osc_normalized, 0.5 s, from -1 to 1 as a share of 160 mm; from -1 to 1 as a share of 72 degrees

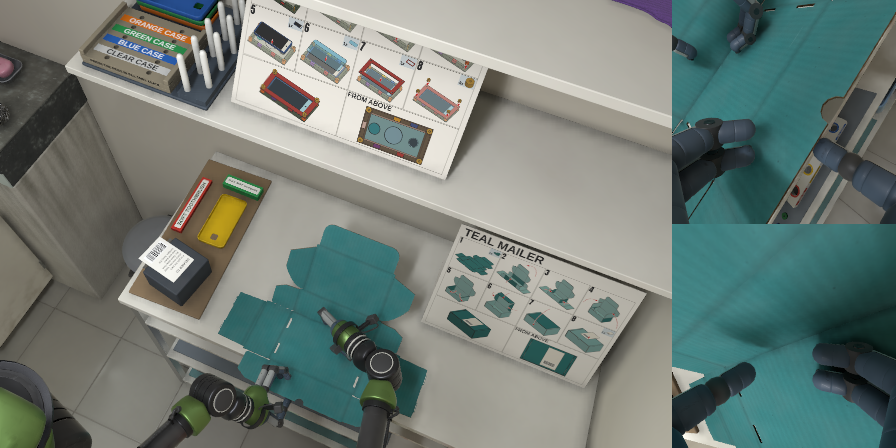R 578 -5 23, 32 42 -85, -32 -80 -51, 43, tips 0 -31 129, 12 30 130, -12 29 130. L 414 39 0, 73 -36 -58, -68 -47 -56, 44, tips 0 31 130, 12 -30 131, -12 -30 130. Base. Camera 100 -142 1407, 48 15 -87, 39 -92 5

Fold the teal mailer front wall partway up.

[-0.003, 0.008, -0.039, 0.000, 0.000, 0.000, 0.31, 0.000, 0.000, 0.000, 0.000, 0.000, 0.000, 0.000, 0.006, 0.008, 0.044, 0.013, 0.168, -0.024, 0.014, 0.026, 0.31, 0.000, 0.000, 0.000, 0.000, 0.000, 0.000, 0.000, 0.000, 0.000, 0.000, 0.000, 0.000]
